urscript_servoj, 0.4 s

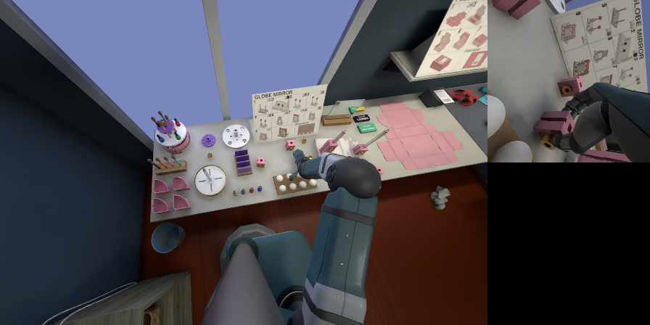R joints -64 66 95 -28 -42, 339 547 56, 47 6 -88, -11 99 1, 36, tips 15 20 124, 24 71 125, 7 71 125. Torso joints 766. Base. Head 80 67. Camera -50 230 913, 7 38 -92, 99 -17 0
servoj([-1.1177, 1.1602, 1.6663, -0.4836, -0.7292])
rq_move(161)
set_thumb([0.015, 0.020, 0.124])
set_index([0.024, 0.071, 0.125])
set_middle([0.007, 0.071, 0.125])
set_torso([0.766])
set_base([0.000, 0.000, 0.0000])
set_head([1.3982, 1.1694])

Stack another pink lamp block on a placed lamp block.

servoj([-1.1048, 1.0876, 1.6553, -0.3175, -0.5054])
rq_move(199)
set_thumb([0.016, 0.030, 0.123])
set_index([0.024, 0.065, 0.124])
set_middle([0.006, 0.065, 0.124])
set_base([0.000, 0.000, -0.0002])
set_head([1.3968, 1.1693])
